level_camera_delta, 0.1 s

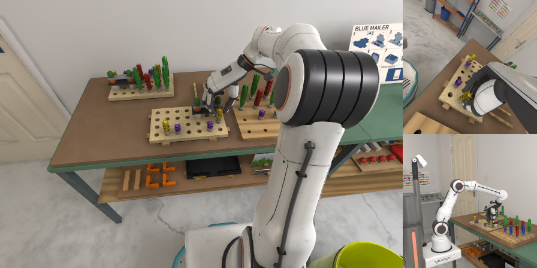R 75 519 572, 0 100 -1, -99 0 -11, 23, tips 21 44 177, 34 88 178, 9 88 177, -14 61 80, -31 59 73. Base. Camera 629, 0 76 65, 100 0 0

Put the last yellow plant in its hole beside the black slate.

R501491500500500500507t500497500i500504500m500503500r500498506l500500504 B500500500
